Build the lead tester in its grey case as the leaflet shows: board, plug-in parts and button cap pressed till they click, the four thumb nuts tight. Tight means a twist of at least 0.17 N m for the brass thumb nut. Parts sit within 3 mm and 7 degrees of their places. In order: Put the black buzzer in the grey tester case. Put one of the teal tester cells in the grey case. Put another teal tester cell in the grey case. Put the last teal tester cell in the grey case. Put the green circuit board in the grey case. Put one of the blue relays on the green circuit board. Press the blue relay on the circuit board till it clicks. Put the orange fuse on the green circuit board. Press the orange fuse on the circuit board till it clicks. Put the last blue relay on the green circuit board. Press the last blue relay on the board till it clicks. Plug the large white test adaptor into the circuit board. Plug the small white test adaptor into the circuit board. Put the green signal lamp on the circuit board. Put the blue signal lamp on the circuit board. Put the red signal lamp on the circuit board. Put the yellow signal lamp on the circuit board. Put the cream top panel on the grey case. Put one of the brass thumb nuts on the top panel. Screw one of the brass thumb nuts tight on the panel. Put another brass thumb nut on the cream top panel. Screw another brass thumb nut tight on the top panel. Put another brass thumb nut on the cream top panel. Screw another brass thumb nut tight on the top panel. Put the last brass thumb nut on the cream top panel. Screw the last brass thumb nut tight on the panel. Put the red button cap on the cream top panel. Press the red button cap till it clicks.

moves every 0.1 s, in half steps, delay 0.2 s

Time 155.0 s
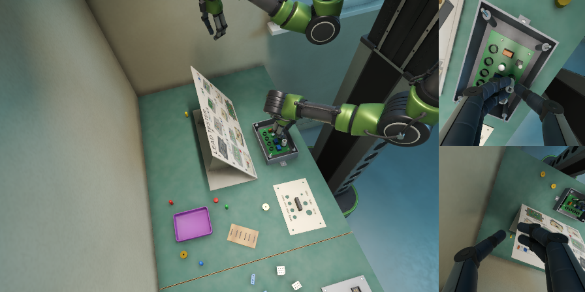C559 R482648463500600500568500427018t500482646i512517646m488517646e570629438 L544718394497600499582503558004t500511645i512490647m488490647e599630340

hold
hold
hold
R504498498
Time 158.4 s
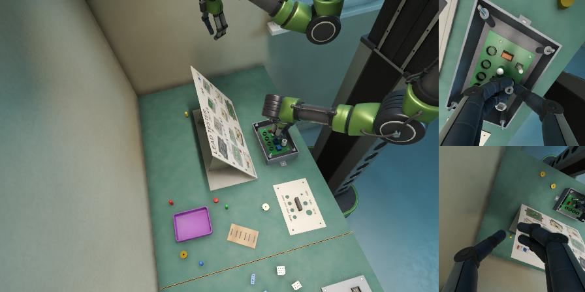C559 R482648463500600500568500427018t500482646i512517646m488517646e571629438 L544721394499600501580500559000t500509644i512492646m488491646e596630341

hold
L501506498
L501500498t500492497i500507498m500506498
L501500498t500497499i500502499m500502499
Lt500501500i500499500m500499500
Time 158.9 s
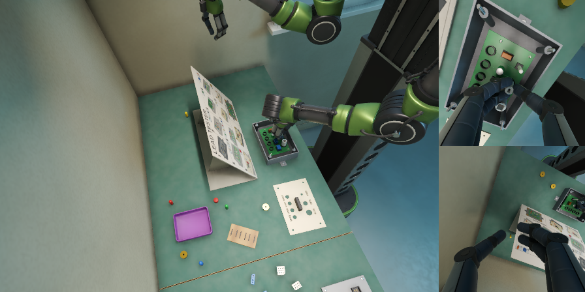C559 R482648463500600500568500427018t500482646i512517646m488517646e571629438 L544721394499600501580500559000t500509644i512492646m488491646e597630341

Lt500502500i500498500m500498500
Lt500503500i500497500m500497500
Lt500503500i500496500m500496500
hold
Li500496500m500497500
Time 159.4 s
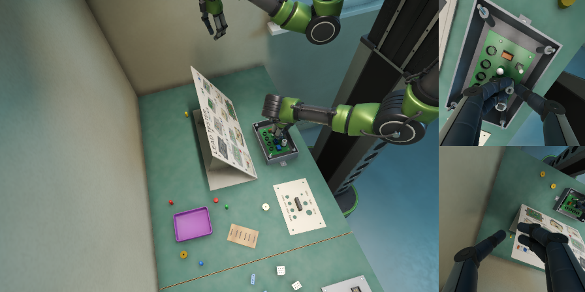C559 R482648463500600500568500427018t500482646i512517646m488517646e571629438 L544721394499600501580500559005t500512645i512491646m488489645e597630341

L503494499i500497500m500499500
L503472499t500501500i500497500
L502450492500498500500t500502501m500499501
L507438453501488498500
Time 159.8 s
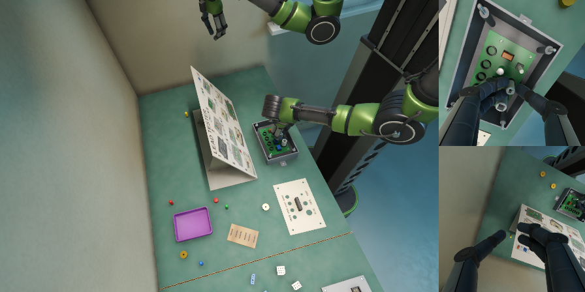C559 R482648463500600500568500427018t500482646i512517646m488517646e571629438 L544720394499600501580500559011t500514645i512486646m488486645e597630341

L509444406501474498500t500503501i500498501m500498501
L514462365501460498500
L516480347500452500500t500502500i500498500
L518492339498446499500m500499500
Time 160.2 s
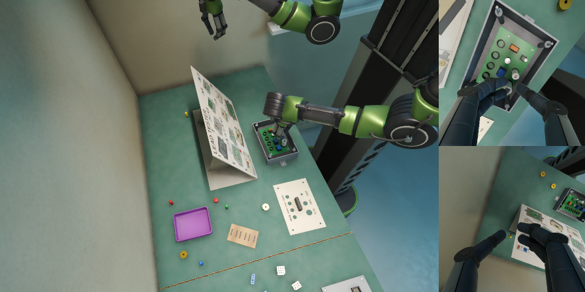C559 R482648463500600500569500427018t500482646i512517646m488517646e571629438 L544711385500600502575499566015t500517646i512484647m488484646e608630335

L516498338497442501500
L504500338496438500500
L488502342496436500500
L454502357496436500500
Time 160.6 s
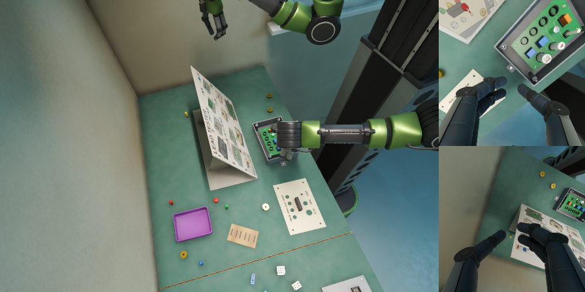C559 R482648463500600500568500427018t500482646i512517646m488517646e571629438 L546709357500600503550498587018t500518646i512483646m488483647e621628337

L418502375497434498500
L382500405497434498500
L358500433497434498500
L345498456497438501500
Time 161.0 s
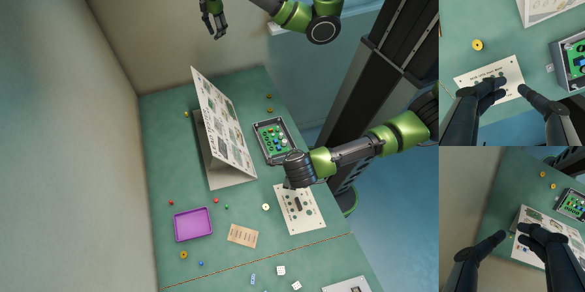C559 R482648463500600500568500427018t500482646i512517646m488517646e571629438 L538709334500600502514498599018t500518646i512483646m488483647e611630340

L343498468497440501500
L344502474499444502500
L349508477499450502500
L368520480499460502500
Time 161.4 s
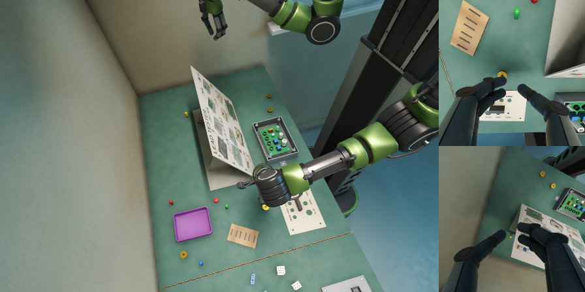C559 R482648463500600500569500427018t500482646i512517646m488517646e571629438 L511710326501600501477500597018t500518646i512483646m488483647e591629334

L396534483499468502500
L437540489
L473538495498490503500
L494524499
